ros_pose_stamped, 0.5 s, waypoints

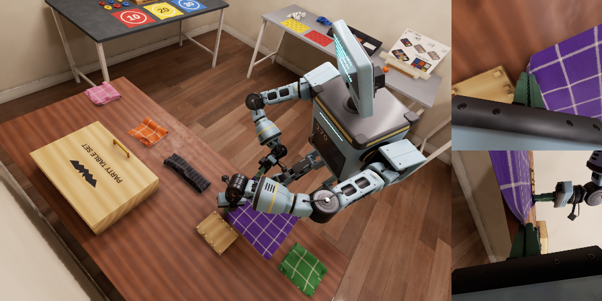R 421 -8 14, 85 51 -12, 3 18 98, 2. L 637 126 27, 1 -1 -100, -98 17 -1, 2. Base. Camera 974 504 1005, -35 -54 -76, -92 33 19
right_pose: {position: {x: 0.4206, y: -0.0076, z: 0.0140}, orientation: {x: 0.325, y: 0.673, z: 0.554, w: 0.367}}
right_gripper: {position: 0.0018}
left_pose: {position: {x: 0.6366, y: 0.1260, z: 0.0266}, orientation: {x: -0.643, y: 0.766, z: -0.006, w: 0.001}}
left_gripper: {position: 0.0017}
base: {forward: 0.0000, left: 0.0000, turn_left: 0.000}

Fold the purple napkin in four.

right_pose: {position: {x: 0.4177, y: -0.0013, z: 0.0326}, orientation: {x: 0.231, y: 0.710, z: 0.499, w: 0.441}}
right_gripper: {position: 0.0026}
left_pose: {position: {x: 0.6375, y: 0.1271, z: 0.0466}, orientation: {x: -0.567, y: 0.823, z: -0.010, w: -0.001}}
left_gripper: {position: 0.0000}
